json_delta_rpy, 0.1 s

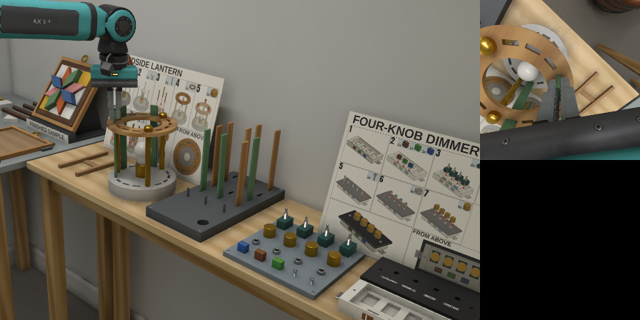R 613 -161 209, 0 0 -100, -68 73 0, 5. Camera -409 -1043 619, 83 42 -36, 47 -88 7

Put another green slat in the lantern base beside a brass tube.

{"arm": {"position": {"x": 0.4, "y": 0.1, "z": -3.3}, "grip": 0.00}}
